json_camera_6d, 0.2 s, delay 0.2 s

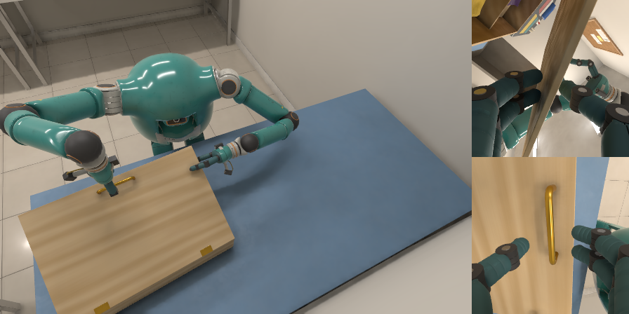R -369 69 798, -17 39 90, -47 -84 27, 44, tips 0 -31 146, 12 30 147, -12 30 147. L -151 37 950, -86 38 -33, 37 5 -93, 17, tips 0 18 145, 12 -16 147, -12 -17 146. Base. Camera 1030, 5 -57 -82
{"right": {"position": [-0.369, 0.069, 0.798], "rotation": [-0.863, 0.383, -0.330, -0.475, -0.838, 0.269], "gripper": 0.044, "thumb": [0.000, -0.031, 0.146], "index": [0.012, 0.030, 0.147], "middle": [-0.012, 0.030, 0.147]}, "left": {"position": [-0.151, 0.037, 0.950], "rotation": [0.338, 0.922, 0.189, 0.373, 0.053, -0.926], "gripper": 0.017, "thumb": [0.000, 0.018, 0.145], "index": [0.012, -0.016, 0.147], "middle": [-0.012, -0.017, 0.146]}, "base": [0.000, 0.000, 0.000]}

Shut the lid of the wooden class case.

{"right": {"position": [-0.367, 0.076, 0.799], "rotation": [-0.863, 0.382, -0.330, -0.473, -0.842, 0.261], "gripper": 0.044, "thumb": [0.000, -0.032, 0.145], "index": [0.012, 0.030, 0.147], "middle": [-0.012, 0.030, 0.146]}, "left": {"position": [-0.152, 0.038, 0.954], "rotation": [0.335, 0.924, 0.182, 0.377, 0.046, -0.925], "gripper": 0.015, "thumb": [0.000, 0.018, 0.145], "index": [0.012, -0.016, 0.146], "middle": [-0.012, -0.012, 0.145]}, "base": [0.000, 0.000, 0.000]}
